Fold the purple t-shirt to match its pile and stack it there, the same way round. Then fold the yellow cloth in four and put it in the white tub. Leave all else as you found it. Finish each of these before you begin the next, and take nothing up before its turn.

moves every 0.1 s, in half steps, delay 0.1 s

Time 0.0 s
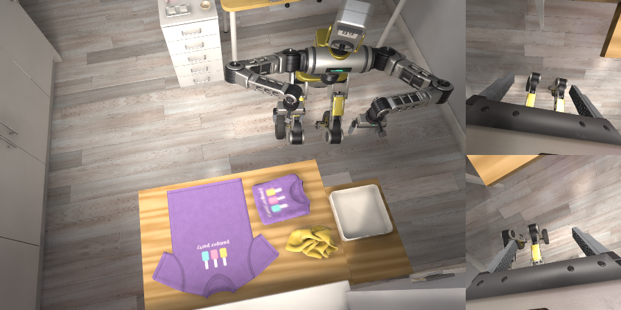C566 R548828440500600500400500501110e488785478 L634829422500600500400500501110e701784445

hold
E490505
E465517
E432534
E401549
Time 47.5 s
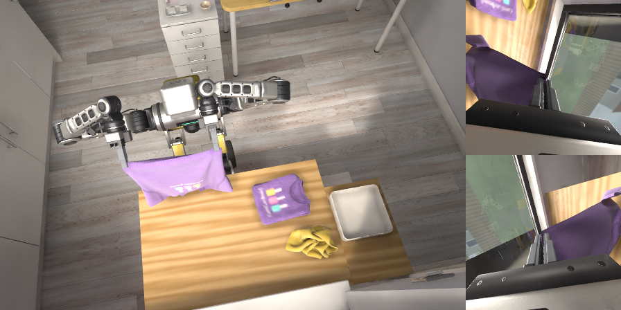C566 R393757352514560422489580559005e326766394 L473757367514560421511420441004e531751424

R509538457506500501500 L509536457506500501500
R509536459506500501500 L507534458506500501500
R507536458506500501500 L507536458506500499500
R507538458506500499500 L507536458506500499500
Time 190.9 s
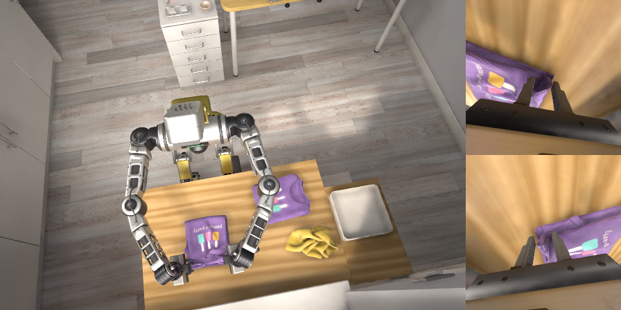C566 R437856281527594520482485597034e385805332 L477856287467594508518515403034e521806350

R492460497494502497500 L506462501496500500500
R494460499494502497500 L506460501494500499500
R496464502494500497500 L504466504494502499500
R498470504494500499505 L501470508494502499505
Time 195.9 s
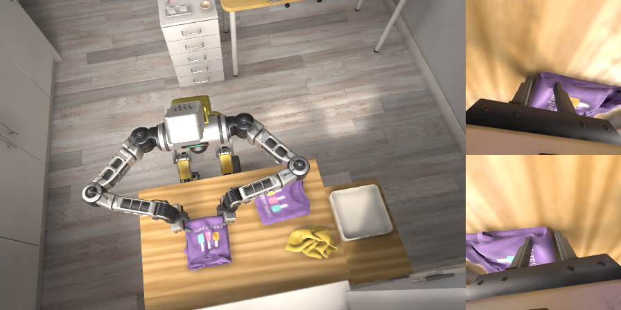C566 R432860325532594494482513598046e345806346 L470860332471594483518487402043e552806370

R502506500 L500502500
R502506500500500500492 L500504498502500500495
R500504500
L498502500
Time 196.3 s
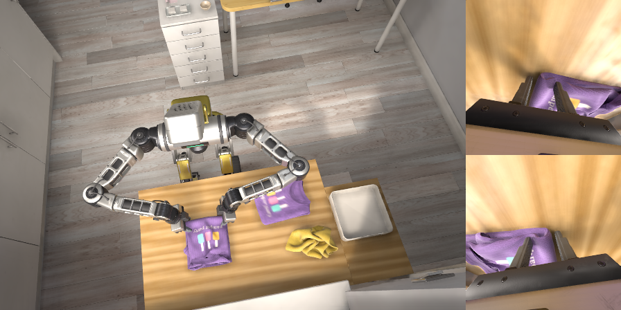C566 R433861325532594494482513598038e345806345 L470861331471594483518488402038e552806370

R500504500 L498504500
hold
R500506502 L500504500
R500506502502500500491 L500504500500500500494
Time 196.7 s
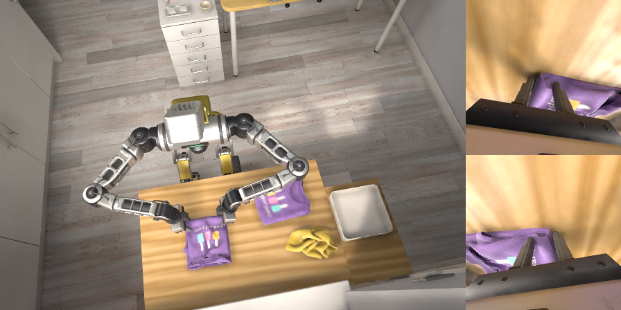C566 R433861325532594493482513598038e345806345 L470861331471594483518488402038e551806370

hold
R500506502502500500490 L500504500
L498506500
hold
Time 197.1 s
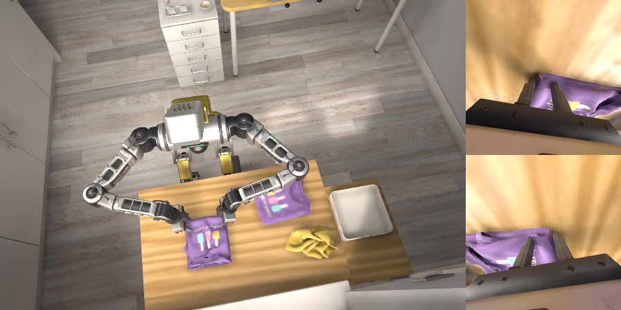C566 R433861325533594493482513598031e345806346 L470861331471594483518488402032e551807370

hold
R500508502502500500503
hold
R500506502502500500494 L500506500500500500490
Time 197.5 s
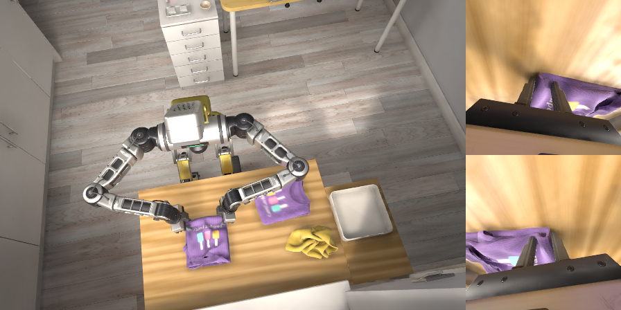C566 R433861325533594493482513597032e345806346 L470861331471594483518487402032e551807370

L500508500500500500490
R500508500
L500508504504500498503
R498508502502500502493 L500506502504500498496
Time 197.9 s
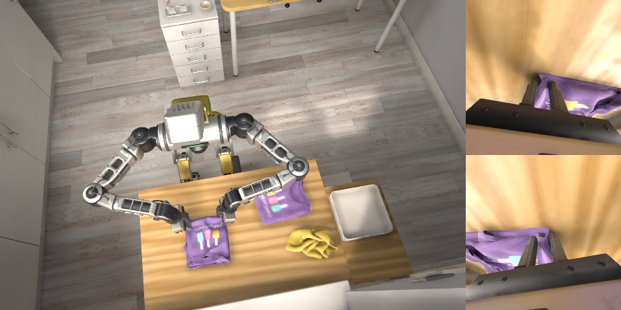C566 R433861325533594493482514597025e345806346 L469861331472594482517487402027e551807369

L500506500
L500508502
hold
R498510502504500500493 L500508502502500500492
hold
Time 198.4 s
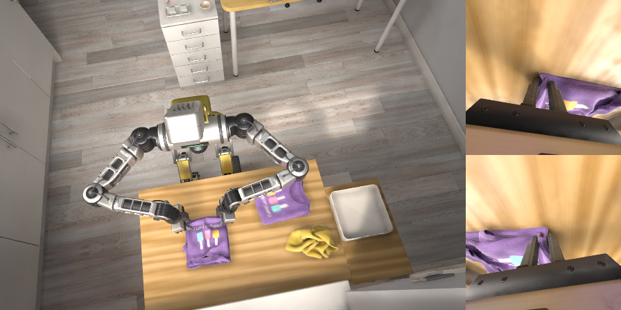C566 R433861325533594493482514597015e345806346 L469861331472594482517487402014e551806369

R498510502502500502493 L500508502502500500493
R498510504502500502493 L500508502502500500493
R498510502502500502495 L500508500502500500495
R498508500502500502495 L500508500502500500495
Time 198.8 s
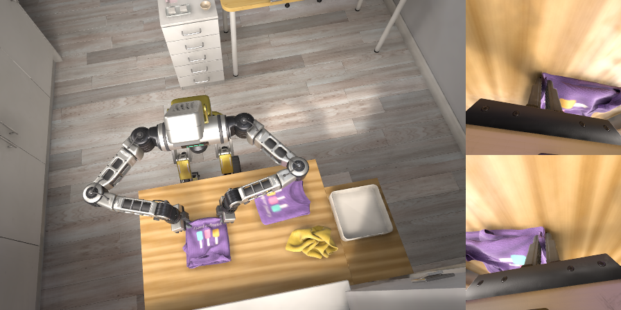C566 R433861325533594493482514597008e345806346 L469861331471594482517487402009e551806369

L500508502502500500495
hold
hold
hold
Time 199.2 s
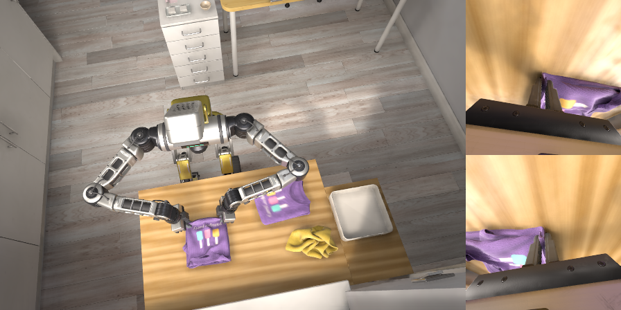C566 R433861325533594493482513597008e345806345 L469861331471594482517487402007e551806370

R498508502502500500500
hold
R498510500
hold
hold
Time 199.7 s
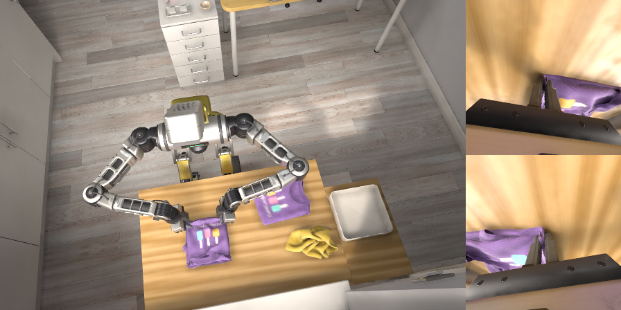C566 R433861325533594493482513597008e345806346 L469861331471594482517487402007e551806370

R498504500 L500504500
R498498500500500502500 L500498500500498498500
R498490498 L500490500
R498482498498500500500 L500482498498500498500
R498474496496500500500 L500472496496500500500
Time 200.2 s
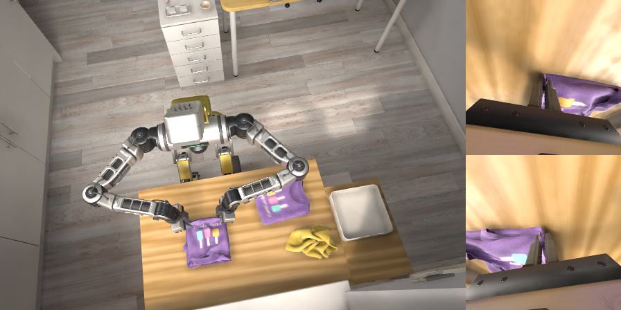C566 R433859325533594493482514597007e345805346 L469859331472594482518486403007e551805369

R500468496494500499500 L500466496494500499500
R501462494494500499500 L503462494494500499500
R501456492492500499500 L503458494494500497500
R501454490492500499500 L503454494492500497500
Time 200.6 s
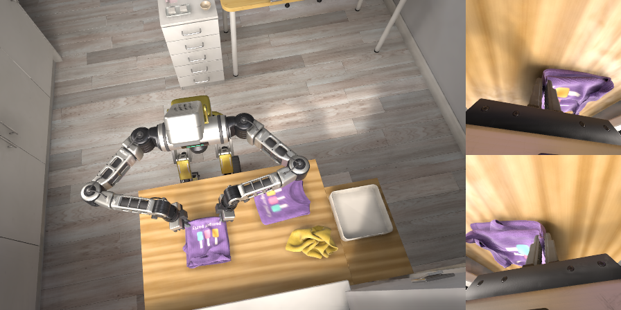C566 R433852324533594489482518597007e344802346 L470852330473594478518482403007e551801370

R501454490492502499500 L501452494492500499500
R503452490492500499500 L503452492492498499500
R503450490492498499500 L503452490492498497500
R502450486492498499500 L503450490490496497500
